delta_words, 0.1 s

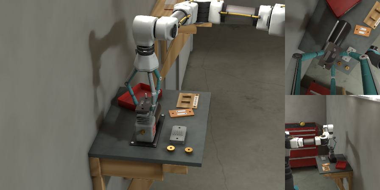R -15 880 1462, 0 100 0, 98 0 -19, 57, tips 0 -39 199, 27 19 199, -27 18 199. Base. Camera 1832, -2 50 87, 100 4 0

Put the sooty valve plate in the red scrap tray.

R up 22 near 1 tipaway 0 close 15t500514498i496489498m504489498 B500500500
